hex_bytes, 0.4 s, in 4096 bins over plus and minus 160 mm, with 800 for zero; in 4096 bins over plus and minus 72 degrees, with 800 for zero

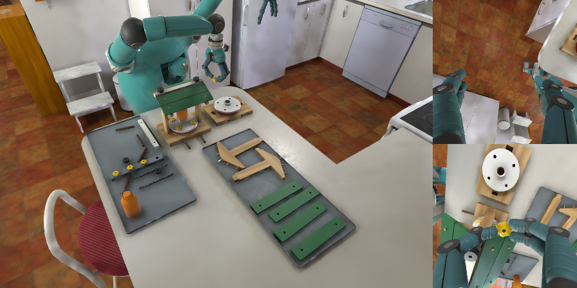R -6 623 1063, -1 100 -1, 81 0 -58, 17, tips 0 -20 130, 12 14 131, -12 15 131. L 273 534 1555, 0 100 0, -64 0 -77, 126, tips 0 75 145, 12 -74 147, -12 -74 147. Base. Camera 874, 0 69 72, 100 0 0

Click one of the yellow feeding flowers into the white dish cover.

A3784FCD18017FC77AFBF8007F180580080080080080E7FF800800800800800800000800800800800800800800800800800800800
